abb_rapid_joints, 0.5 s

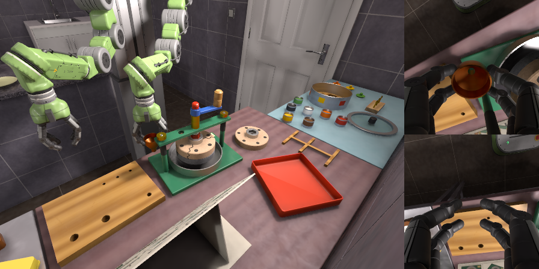R joints 45 -17 78 52 59 -147 -69, 374 -487 171, 0 0 -100, 12 99 0, 26, tips 18 -21 147, 18 21 147, -18 21 147, -18 -21 147. L joints -48 49 -3 54 136 124 67, 468 -235 115, 1 1 -100, 47 88 1, 44, tips 19 30 146, 18 -30 146, -18 -31 146, -18 30 146. Torso joints 818. Base. Camera 1055 -492 590, -61 53 -59, 65 76 1
T_ROB_R: MoveAbsJ [44.6,-17.5,77.8,51.9,59.2,-146.7,-68.6], vmax, fine, tool0;
T_ROB_R: g_MoveTo 26.2;
T_ROB_R: Set_thumb [18.4,-21.4,146.8];
T_ROB_R: Set_index [18.4,20.8,146.6];
T_ROB_R: Set_middle [-18.4,20.8,146.6];
T_ROB_R: Set_ring [-18.4,-20.8,146.6];
T_ROB_L: MoveAbsJ [-48.3,48.6,-2.7,53.9,136.3,123.9,66.9], vmax, fine, tool0;
T_ROB_L: g_MoveTo 44.1;
T_ROB_L: Set_thumb [18.8,29.8,146.4];
T_ROB_L: Set_index [18.4,-30.3,146.3];
T_ROB_L: Set_middle [-18.4,-30.7,146.4];
T_ROB_L: Set_ring [-18.4,30.5,146.3];
Set_torso [817.8];
Set_base [0.0,0.0,0.0];

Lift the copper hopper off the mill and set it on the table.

T_ROB_R: MoveAbsJ [44.6,-17.5,77.9,51.9,59.2,-146.8,-68.6], vmax, fine, tool0;
T_ROB_R: g_MoveTo 27.5;
T_ROB_R: Set_thumb [18.4,-21.7,146.9];
T_ROB_R: Set_index [18.4,21.3,146.7];
T_ROB_R: Set_middle [-18.4,21.3,146.7];
T_ROB_R: Set_ring [-18.4,-21.4,146.7];
T_ROB_L: MoveAbsJ [-48.1,51.3,-6.6,47.9,142.9,112.5,76.3], vmax, fine, tool0;
T_ROB_L: g_MoveTo 29.6;
T_ROB_L: Set_thumb [18.5,19.2,143.8];
T_ROB_L: Set_index [18.4,-15.1,142.7];
T_ROB_L: Set_middle [-18.4,-15.1,142.6];
T_ROB_L: Set_ring [-18.4,15.5,142.7];
Set_base [-0.1,0.0,0.0];
